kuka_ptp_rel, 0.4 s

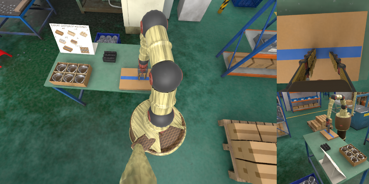R joints 30 26 45 94 2 15 9, 443 -235 54, 0 1 -100, -65 -76 -1, 46. Torso joints 404. Base. Camera 22 153 1021, 30 -24 -92, -62 -78 0

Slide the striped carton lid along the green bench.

PTP_REL {A1 6.75, A2 -1.08, A3 0.79, A4 1.56, A5 0.18, A6 -1.29, A7 -6.99}
GRIP(43.9)
